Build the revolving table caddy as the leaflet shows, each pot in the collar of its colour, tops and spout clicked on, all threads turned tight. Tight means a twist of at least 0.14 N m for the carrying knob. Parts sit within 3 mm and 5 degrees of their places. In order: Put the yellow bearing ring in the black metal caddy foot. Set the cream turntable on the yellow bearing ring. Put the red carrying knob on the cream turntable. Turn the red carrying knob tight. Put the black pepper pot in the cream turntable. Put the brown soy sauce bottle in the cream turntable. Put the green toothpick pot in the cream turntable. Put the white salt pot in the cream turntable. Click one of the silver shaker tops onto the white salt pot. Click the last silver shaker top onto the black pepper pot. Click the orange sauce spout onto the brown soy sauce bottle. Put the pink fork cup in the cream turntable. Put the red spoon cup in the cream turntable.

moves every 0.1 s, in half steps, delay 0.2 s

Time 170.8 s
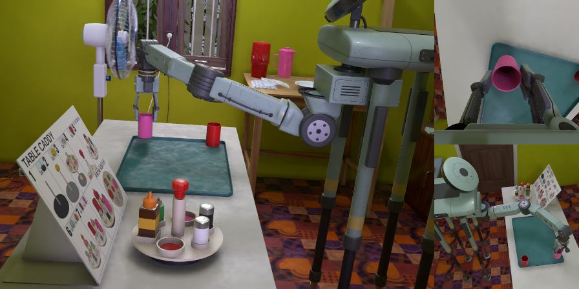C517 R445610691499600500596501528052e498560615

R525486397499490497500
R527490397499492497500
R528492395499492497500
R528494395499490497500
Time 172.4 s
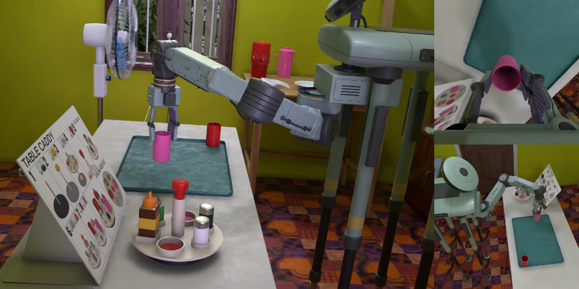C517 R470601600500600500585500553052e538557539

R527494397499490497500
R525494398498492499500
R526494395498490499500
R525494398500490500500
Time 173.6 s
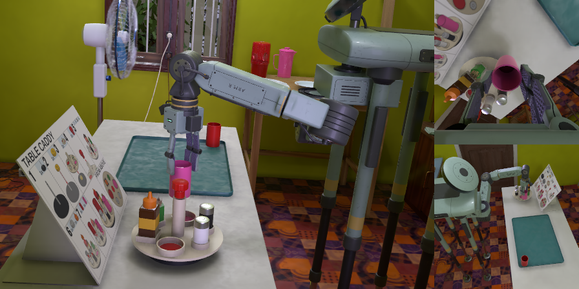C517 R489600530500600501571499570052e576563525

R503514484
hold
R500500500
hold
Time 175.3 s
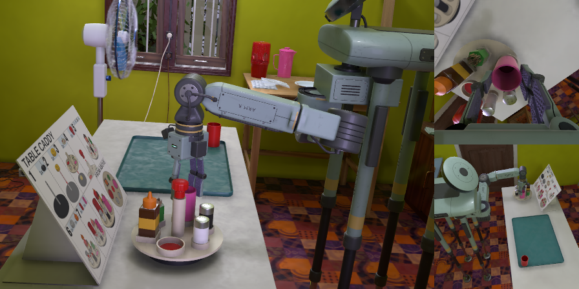C517 R491610524500600500570500571052e580566524

hold
hold
hold
hold
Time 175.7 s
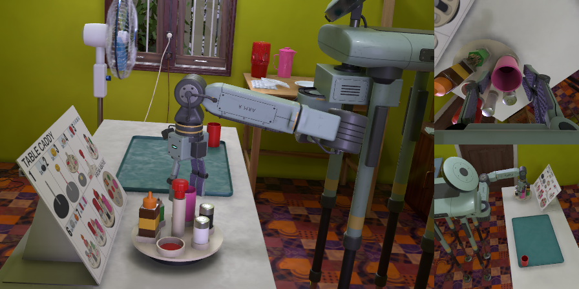C517 R491610524500600500570500571064e580566524

hold
R500478500
R502456507500498500500
R505452542500494500500
R509462579500488500506
R511476597500484500500
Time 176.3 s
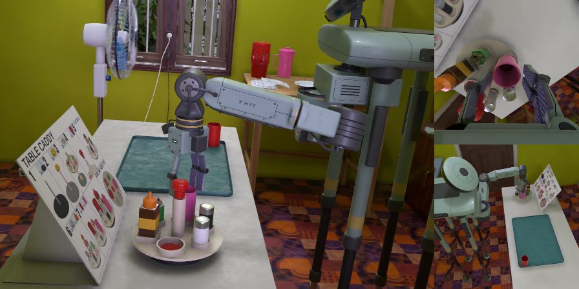C517 R491604526500600500569500572064e579562525

R513488604502484501500
R512498606503484499500
R512502606501484498500
R513504608500484500500
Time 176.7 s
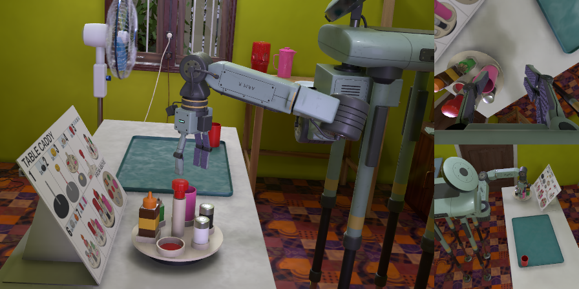C517 R493600550500600500560501580070e579557526

R513506608502484501500
R511506608503484499500e465490509
R513506604503484499500e453502507
R512506606503484499500e448500510
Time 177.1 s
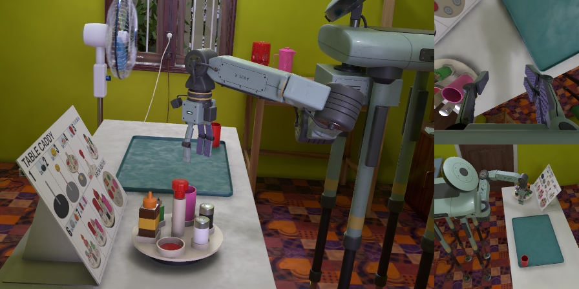C517 R496601571500600499551501586070e573552529

R511504608502484501500e437506512
R512506606502484501500e430504518
R511506603503484499500e423510522
R512506606503484499500e417506531
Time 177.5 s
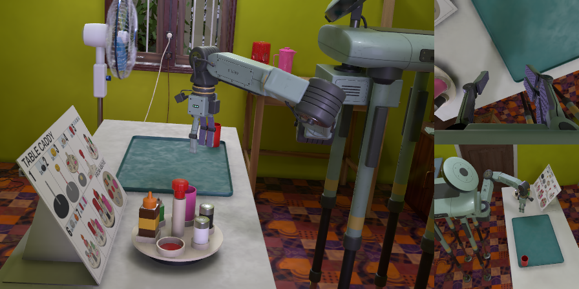C517 R498602594500600499539501592070e559552532

R512506606500484500500e413508538
R513506604500484500500e416498547
R513506604502484501500e411508554
R511504603502484501500e415504562
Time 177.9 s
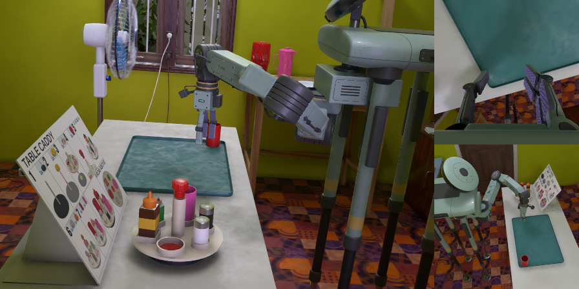C517 R500603618500600499528501596070e540553541

R510506605502484501500e416506572
R511506603502484501500e426498578
R512506606502484501500e428502587
R512504606502484501500e431508590
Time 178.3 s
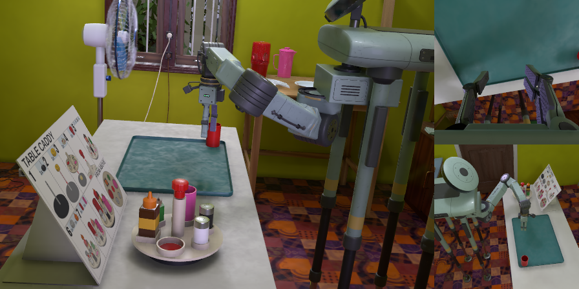C517 R502604640500600499516501599070e521553556

R512504606503484499500e442502594
R511506603502484501500e447510598
R511506603502484501500e455510601
R512508606502484501500e468496605
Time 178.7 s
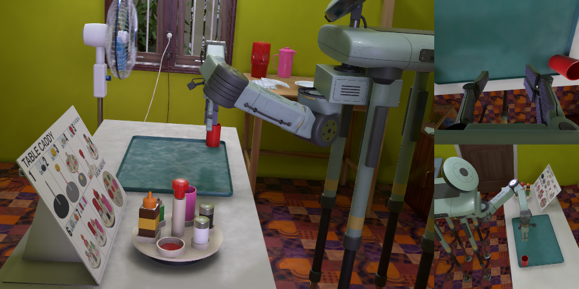C517 R505606667500600500502500600070e507554577

R512506606502484501500e477492604
R511506603502486501500e475518603
R509510596502486501500e481524599
R506514574502488501500e492512573
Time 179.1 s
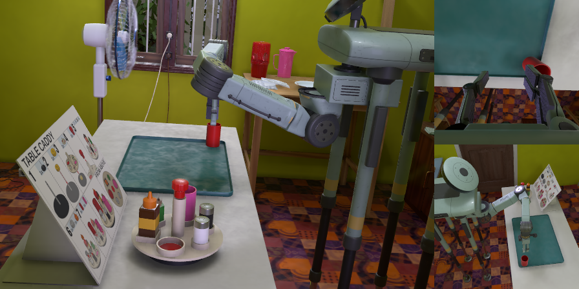C517 R507607690500600500490500599070e500555601

R504510550502492501500e498504548
R500506523
hold
hold
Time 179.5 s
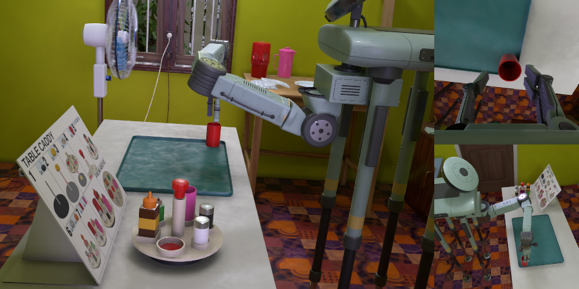C517 R508609702500600499484501599070e499557613

hold
hold
hold
R500516500
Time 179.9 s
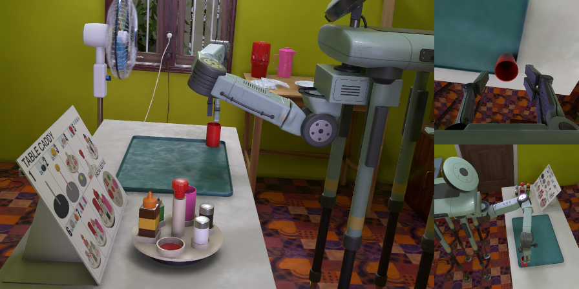C517 R508610702500600500484500599070e499557612

R501532498
R499540497
R498536499
R500526500
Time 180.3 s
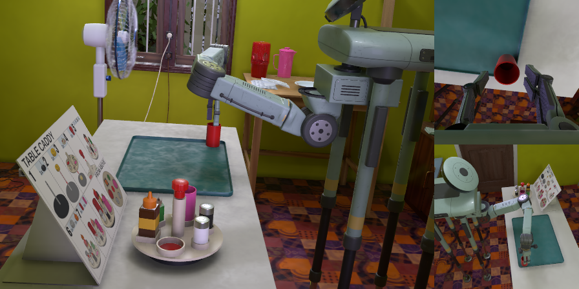C517 R508616702500600500484500599070e498559612

R500516500
hold
hold
R500500500500500500460
